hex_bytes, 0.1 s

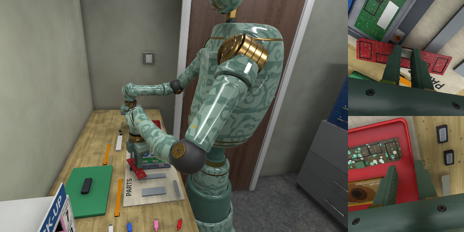R -223 501 982, 1 100 -1, -98 1 -18, 26. L -119 500 622, 0 100 0, 56 0 -83, 15. Base. Camera 549, 3 40 92, 100 -6 0

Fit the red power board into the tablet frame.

7D78E28338068027F5C3F8FA7027E58017FA649ECA800800800
